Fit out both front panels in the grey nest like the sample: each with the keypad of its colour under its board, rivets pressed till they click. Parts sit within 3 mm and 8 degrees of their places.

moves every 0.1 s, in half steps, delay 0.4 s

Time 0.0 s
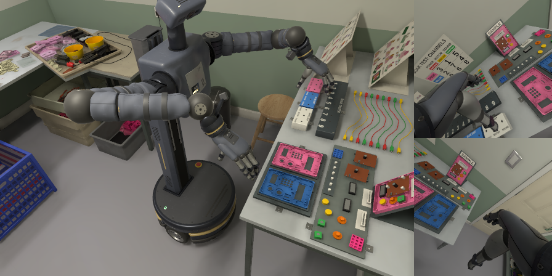C543 R514662394500600500587500450096t515488623i521606624m504606625r487607622l472604602e412607402 L597666493500600500413500549096t515512623i521394624m504394625r487393622l472396602e578651578

hold
Lm500502500
Li498500500m500519499r500511501l500502501
Li496500500m500544485r500542494l502524507
Li495500500m501555462r502563467l506554496
Lm502541456r503551448l507561468
Li498500500m502517469r502523457l505538455
Ll501510466
Lm500501494l500499484
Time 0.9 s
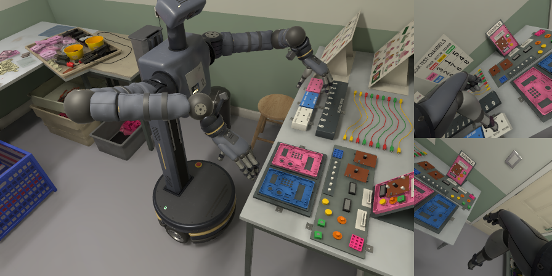C543 R514662394500600500587500450096t515488623i521606624m504606625r487607622l472604602e412607402 L597666493500600500413500549080t515512623i517394624m504439609r488438613l474424609e578651578

Lm500500496r500500498
R500496500 L500496500r500499496l501500496
R500488500e500488500 L500488500r500500498e500488500
R500476500e500474500 L500476500r500500498e500476500
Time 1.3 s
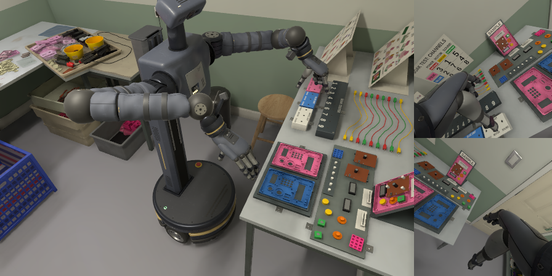C543 R514662394500600500587500450096t515488623i521606624m504606625r487607622l472604602e412607402 L597666493500600500413500549072t515512623i515395624m506456577r490461570l478461563e578651578

R500464500e500464500 L500464500r500500499e500464500
R498456501e500460500 L498456501e500458500
R498448501e499456502 L498448501e501454498
R500452500e501458502 L500452500e499456498
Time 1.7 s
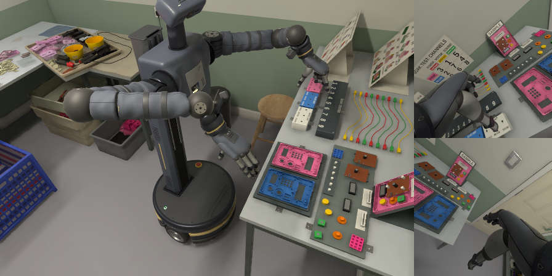C543 R514660393500600500587500450096t515488623i521606624m504606625r487607622l472604602e412606402 L597664492500600500413500549072t515512623i515394624m506456575r490460568l479461560e578650578

R500458500e500460500 L501458502e500460500
R500460500e500460500 L501462502e500460500
R500462500e500460500 L500464500e500462500
R500462500e500460500 L500462500e500462500
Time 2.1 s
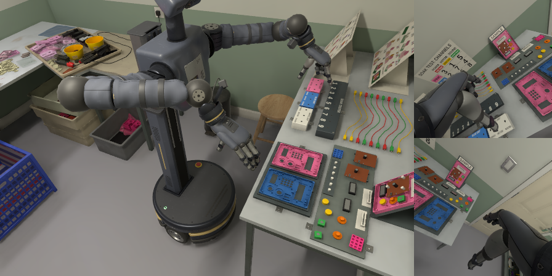C543 R514650394500600500587500450096t515488623i521606624m504606625r487607622l472604602e412597402 L597653492500600500413500549072t515512623i515394624m506456575r490460567l479461559e578641578

R500460500e500460500 L500458500e500460500
R500460500e500460500 L500460500e500460500
R500460500e500460500 L500462500e500460500
R501460502e500460500 L498462501e500460500
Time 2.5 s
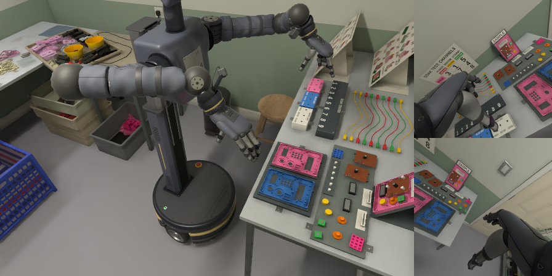C543 R514640393500600500587500450096t515488623i521606624m504606625r487607622l472604602e412586403 L597644493500600500413500549072t515512623i515394624m506456575r490460567l479461559e578630578

R501460502e500462500 L498460501e500460500
R500462500e500462500 L500462500e500462500
R500462500e500462500 L500462500e500464500
R500464500e499462498 L500464500e500464500
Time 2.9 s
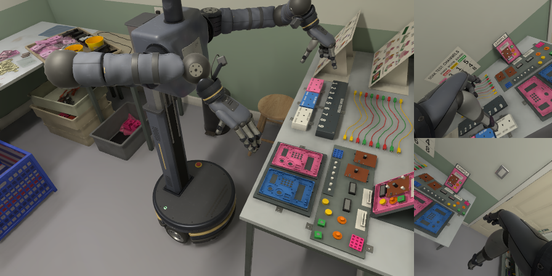C543 R514631394500600500587500450096t515488623i521606624m504606625r487607622l472604602e412577403 L597635493500600500413500549072t515512623i515394624m506456575r490460567l479461559e578621578

R500462500e499460498 L500462500e501460502
R498464501e499460498 L500464500e499460502
R498474501e499464498 L501472502e499466504
R500486500e500478500 L501484502
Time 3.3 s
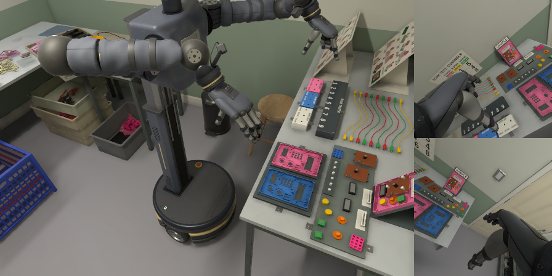C543 R514623394500600500587500450096t515488623i521606624m504606625r487607622l472604602e412569402 L597627493500600500413500549072t515512623i515394624m506456575r490460567l479461559e578613578

Re500494500 L500494500
hold
hold
hold
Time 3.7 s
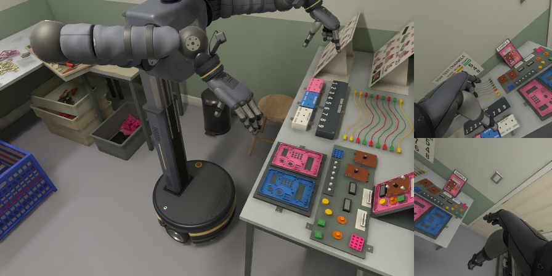C543 R514617394500600500587500450096t515488623i521606624m504606625r487607622l472604602e412562402 L597621493500600500413500549072t515512623i515394624m506456575r490460567l479461559e578606579

hold
B500500498
B502500492
B505500483
B507500473
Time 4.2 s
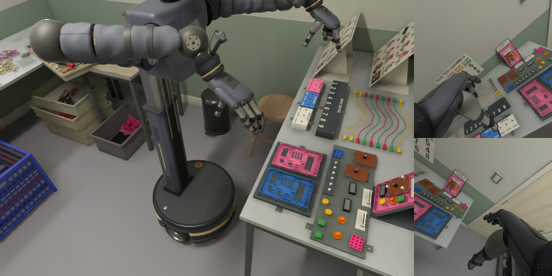C543 R514617393500600500587500450096t515488623i521606624m504606625r487607622l472604602e412562402 L597621493500600500413500549072t515512623i515394624m506456575r490460567l479461559e578606578

R499502496 B509500464
L498500494 B512500455
B514499448
R499498498 B516499441
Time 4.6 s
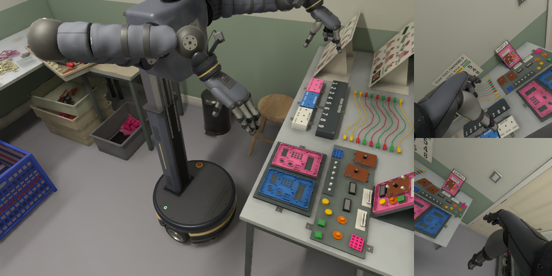C543 R512617392500600500586500448096t515488623i521606624m504606625r487607622l472604602e410562403 L597621489500600500414500551072t515512623i515394624m506456575r490460567l479461559e580606575

B518499435
R498500499 L499500498 B519499430
B520499425
B520498422
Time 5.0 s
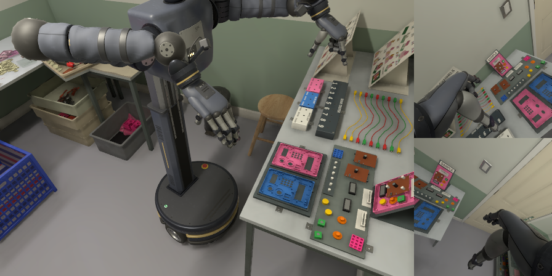C543 R495617381500600500577500436096t515488623i521606624m504606625r487607622l472604602e394562408 L594621464500600500423500564072t515512623i515394624m506456575r490460567l479461559e592606548

B521498420
B522498420
B522498421
B521498422
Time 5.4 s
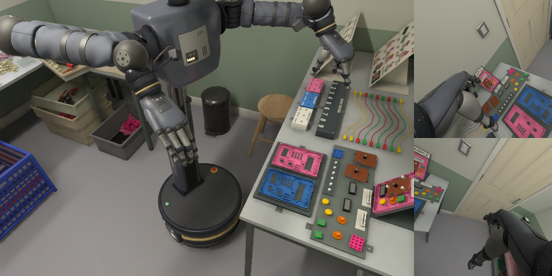C543 R470617370500600500561500421096t515488623i521606624m504606625r487607622l472604602e376562420 L585621430500600500439500579072t515512623i515394624m506456575r490460567l479461559e601606511

B520498424
B519498428
B518498433
B517499439
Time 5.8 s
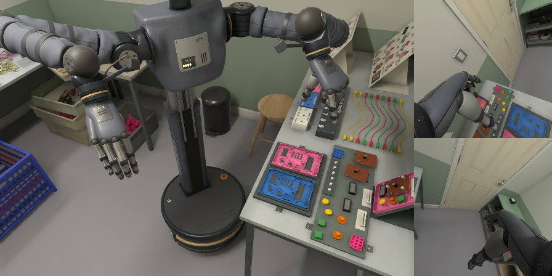C543 R438617366500600500540500408096t515488623i521606624m504606625r487607622l472604602e360562436 L564621395500600500460500592072t515512623i515394624m506456575r490460567l479461559e600606470

R502498501 B515499445
B513499452
B511499459
L503498503 B508499468
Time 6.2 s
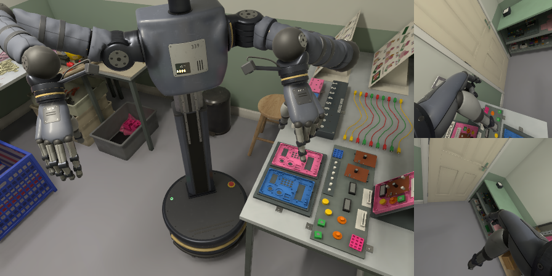C543 R411617368500600500519500402096t515488623i521606624m504606625r487607622l472604602e350562453 L540621369500600500481500598072t515512623i515394624m506456575r490460567l479461559e592606436

B506499477
R502498501 B503499486
R506498498 L505500503
hold
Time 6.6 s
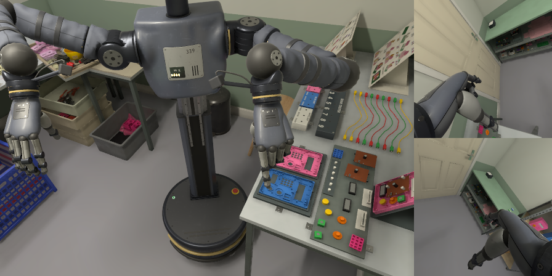C543 R395617371500600500506500400096t515488623i521606624m504606625r487607622l472604602e347562461 L524621356500600500493500600072t515512623i515394624m506456575r490460567l479461559e585606419

hold
hold
hold
R498502501 L498500499
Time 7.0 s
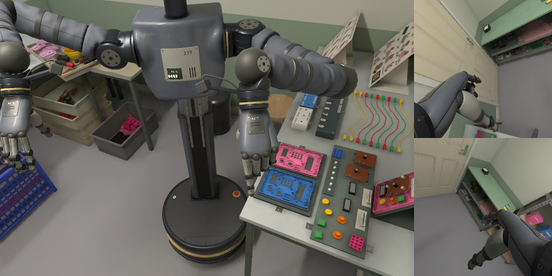C543 R390617373500600500502500400096t515488623i521606624m504606625r487607622l472604602e346562465 L518621353500600500498500600072t515512623i515394624m506456575r490460567l479461559e582606413

hold
hold
B500500500
hold
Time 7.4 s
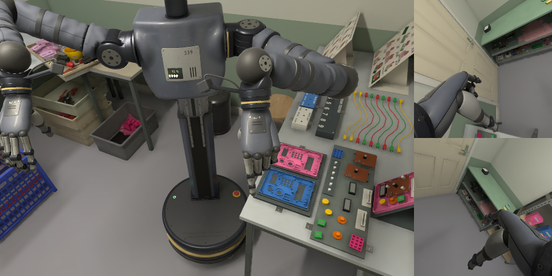C543 R390617373500600500502500400096t515488623i521606624m504606625r487607622l472604602e346562465 L518621353500600500498500600072t515512623i515394624m506456575r490460567l479461559e582606413

hold
hold
hold
R501500502 L502502501t500499500i500501500
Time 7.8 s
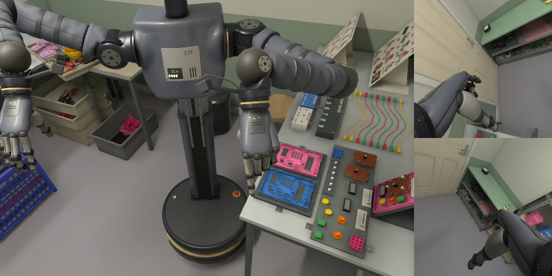C543 R390617374500600500502500400096t515488623i521606624m504606625r487607622l472604602e346562465 L518621353500600500498500600072t515512623i515394624m506456575r490460567l479461559e582606413

R497500511 L511510501t500491502i500509502
R493500525 L521524502t500488501i500512501
R488498545 L537540506500504500500t500486499i500515496
R485498563 L548552509500508500500t500489495i500512492
R486498567 L550554508500510500500t500489489
R488500564e482552551 L546550507500510500500t500496494i500504492
R487502562e501508568 L545550505500510500500t500497494
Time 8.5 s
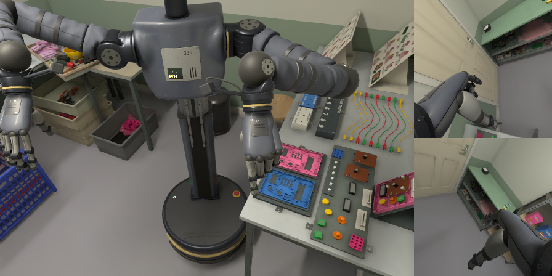C543 R389617377500600500502500400096t515488623i521606624m504606625r487607622l472604602e343567470 L521625353500600500498500600056t515502625i515406625m506456575r490460567l479461559e586609417

R482500572e526468601 L554560505500510500500t500497498i500503499m500500499r500499499
R478498588e539466624 L565570508500512500500t499498497i499501499
R482498580 L570574511500514500500
R489498555 L572576510498514501500t500500498
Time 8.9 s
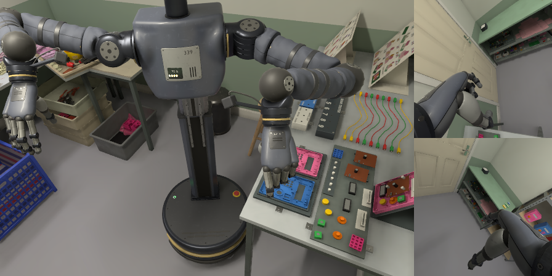C543 R387617389500600499502499400096t515488623i521606624m504606625r487607622l472604602e338577479 L530634354500600500505500600039t515490616i516416617m506456575r490460567l479461559e593613425

R493500525 L569578507500514500500
R495502504 L568578503500514500500
L568578503500514500500
L571578506500514500500
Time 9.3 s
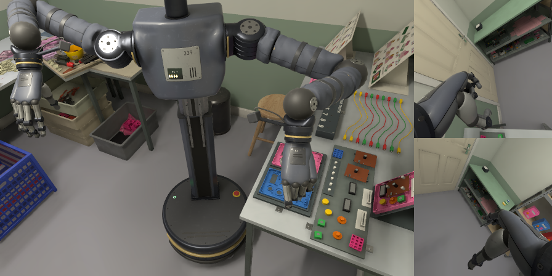C543 R383617408500600499502499400096t515488623i521606624m504606625r487607622l472604602e346572505 L545651356500600500515500599036t515488613i515419613m506456574r490460566l479461559e602617441

L572576510500514500500
L570576511500512500500
L569576509500512500500
L569578507500514500500
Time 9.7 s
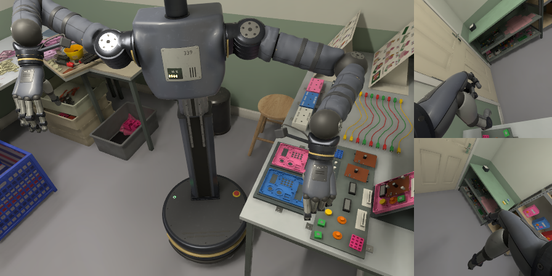C543 R382617409500600500502500400096t515488623i521606624m504606625r487607622l472604602e347572507 L559666357500600500525500597036t515488612i515418613m506456574r490460566l479461559e606618449

L569578507498514501500
L569576507498514501500e494518495
L569576507499516498500
L569576507499516498500
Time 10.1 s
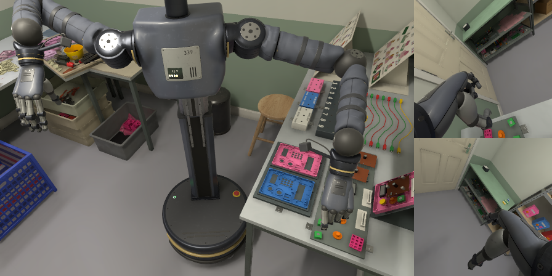C543 R382617409500600500502500400096t515488623i521606624m504606625r487607622l472604602e347572506 L576685359500600501536499593036t515488612i515418613m506456574r490460566l479461559e607620455

L569578509500514500500
L569576507499514498500
L562572507499510498500
L554566505
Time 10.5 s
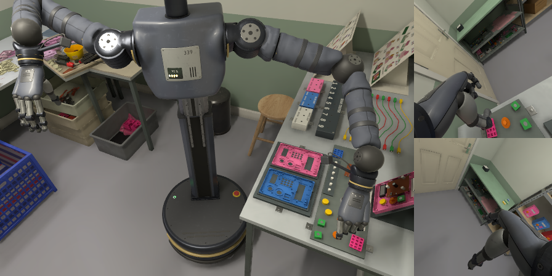C543 R382617409500600500502500400096t515488623i521606624m504606625r487607622l472604602e347572506 L591702361500600500546500589036t515488612i515418613m506456574r490460566l479461559e605626454

L533546505
L513524502
L504508501
hold
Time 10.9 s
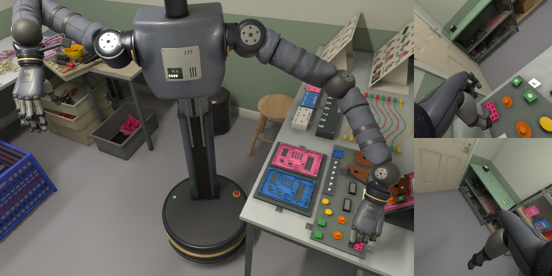C543 R382617409500600500502500400096t515488623i521606624m504606625r487607622l472604602e347572506 L605718362499600500553500585036t515488612i515418613m506456574r490460566l479461559e598638447

hold
hold
hold
L500508500
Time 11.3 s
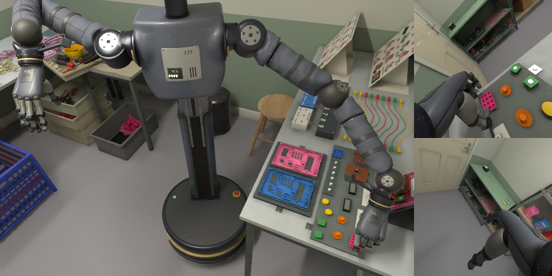C543 R382617409500600500502500400096t515488623i521606624m504606625r487607622l472604602e347572506 L608723362500600500553500585036t515488612i515418613m506456574r490460566l479461559e596640445

L501518502
L501530502
L502534501
L500526500500502500500
L500512500
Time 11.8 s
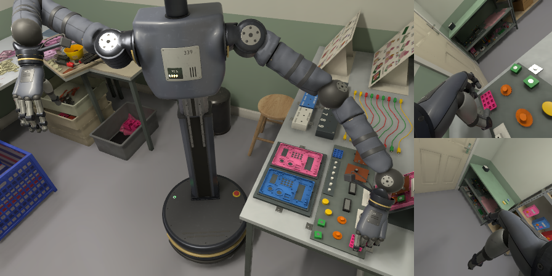C543 R382617409500600500502500400096t515488623i521606624m504606625r487607622l472604602e347572506 L608725362500600500553500585036t515488612i515418613m506456574r490460566l479461559e595641445

hold
L500500500
hold
hold
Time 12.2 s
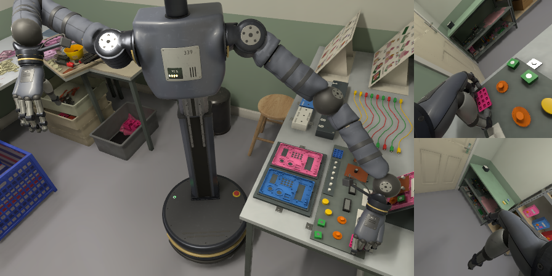C543 R382617409500600500502500400096t515488623i521606624m504606625r487607622l472604602e347572506 L609730363500600500553500585036t515488612i515418613m506456574r490460566l479461559e591644441

Lt500496495i501504494
hold
Lt501496496i501504496
Lt501496498i501504499
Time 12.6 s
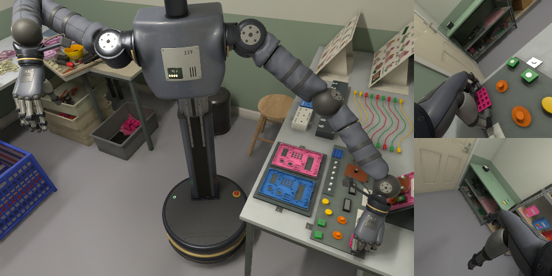C543 R382617409500600500502500400096t515488623i521606624m504606625r487607622l472604602e347572506 L609731363500600500553500585034t515487611i515420612m506456574r490460566l479461559e591644441

Lt501495499i501505500
Lt501495499i501505500
Lt500498500i500502500r500500499
Lm500500498r500500498l500500499
Lm500500497r500500497l500500498
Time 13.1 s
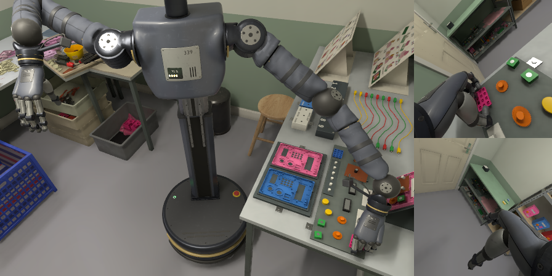C543 R382617409500600500502500400096t515488623i521606624m504606625r487607622l472604602e347572506 L609731363500600500553500585028t516482607i516424607m506456574r490460566l479461559e591644441

L500494500
L500484500
L499468504500494500500
L498456513500488500500e548460548
L492460536502478499500
